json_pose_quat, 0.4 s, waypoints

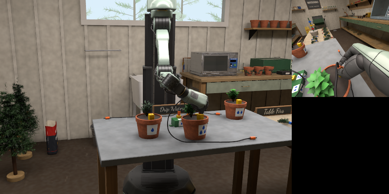R 598 178 174, -60 23 -76, 38 92 -2, 2, tips 18 41 148, 21 71 150, 8 54 76, -13 52 67. Base. Camera 1983 -128 543, -98 1 -21, 1 100 0
{"arm": {"position": [0.598, 0.178, 0.174], "rotation": [0.340, -0.186, -0.920, -0.058], "gripper": 0.002, "thumb": [0.018, 0.041, 0.148], "index": [0.021, 0.071, 0.150], "middle": [0.008, 0.054, 0.076], "ring": [-0.013, 0.052, 0.067]}, "base": [0.000, 0.000, 0.000]}

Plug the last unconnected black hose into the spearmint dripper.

{"arm": {"position": [0.603, 0.181, 0.171], "gripper": 0.000, "thumb": [0.026, 0.073, 0.135], "index": [0.027, 0.042, 0.136], "middle": [0.008, 0.053, 0.077], "ring": [-0.013, 0.052, 0.068]}}
